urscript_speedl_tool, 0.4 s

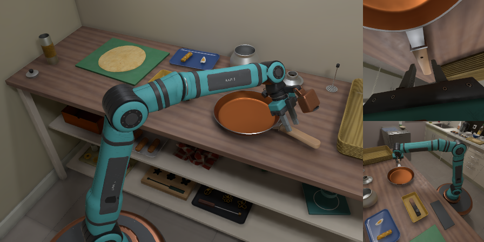R 353 955 996, 38 85 -36, 69 -1 73, 40. Camera 1034, -5 67 74, 100 7 0

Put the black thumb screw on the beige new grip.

speedl(in_tool([0.173, -0.012, -0.148, -0.11, 0.19, -0.21]), a=5)
rq_move(163)
